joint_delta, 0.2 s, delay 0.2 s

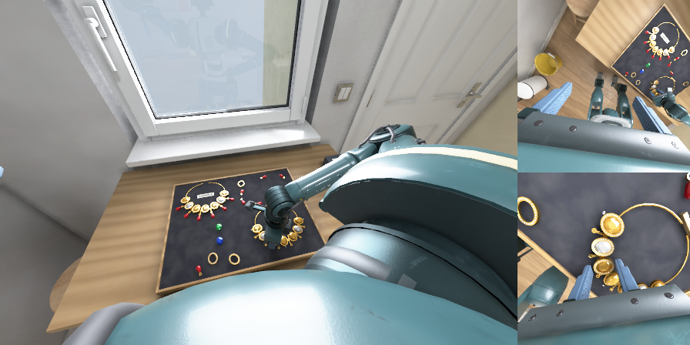R joints 52 69 -95 131 -129 70 33, 265 -258 843, 1 -1 -100, 60 -80 1, 42. L joints 136 37 -104 100 -52 98 -119, 389 150 1276, 0 0 -100, 0 -100 0, 110. Torso joints 471. Base. Head -39 44. Camera 93 -52 1403, 56 -46 -69, -63 -77 0

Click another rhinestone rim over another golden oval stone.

R504504503505507504498500 B500500500 E501500
